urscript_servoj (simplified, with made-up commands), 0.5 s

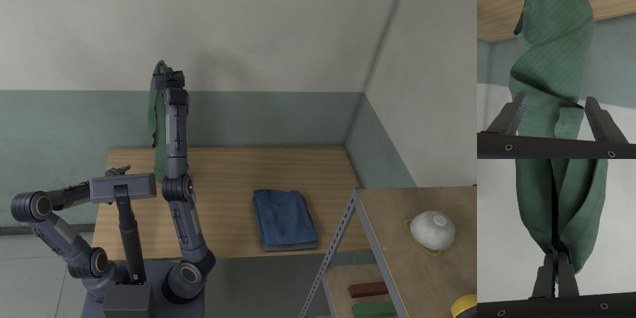R joints -58 38 -75 33 41 45 -15, 626 -44 761, 95 29 -7, -29 96 0, 4. L joints -8 1 1 131 -52 -19 23, 471 89 333, 78 -54 -32, 57 82 0, 70. Torso joints 518. Base. Camera -730 -224 1603, 71 -8 -70, -3 -100 8
right: servoj([-1.0191, 0.6636, -1.3008, 0.5689, 0.7083, 0.7787, -0.2540])
right: rq_move(246)
left: servoj([-0.1468, 0.0178, 0.0237, 2.2845, -0.9063, -0.3338, 0.3967])
left: rq_move(93)
set_torso([0.518])
set_base([0.000, 0.000, 0.0000])

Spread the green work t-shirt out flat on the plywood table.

right: servoj([-1.0206, 0.6629, -1.3009, 0.5707, 0.7085, 0.7762, -0.2548])
right: rq_move(255)
set_base([0.000, 0.000, 0.0001])
